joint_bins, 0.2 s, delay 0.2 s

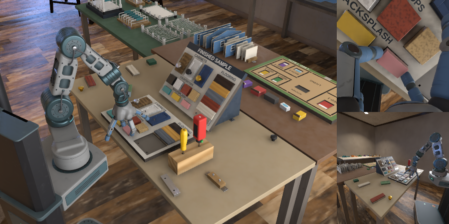R joints -56 88 14 138 -3 23 83, 411 1 40, 12 -1 -99, -39 -92 -4, 54, tips 0 -37 157, 109 0 149, 0 36 157, -109 0 150. Torso joints 575. Base. Camera -672 -924 1137, 69 44 -58, 53 -85 -1

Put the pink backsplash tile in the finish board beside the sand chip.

128 127 128 127 128 129 129 62 128 128 128 128 128 128 128 128 128 128 128 128 128 128 128 128
